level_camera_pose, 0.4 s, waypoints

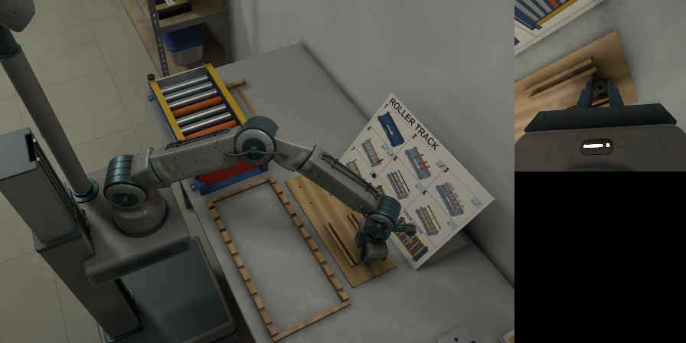R 303 1142 580, 0 100 0, 10 0 -99, 26. Base. Camera 1967, 0 79 61, 100 0 0
R576785395500600500510500401026 B500500500

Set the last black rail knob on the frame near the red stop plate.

R573762397500600500509500400016
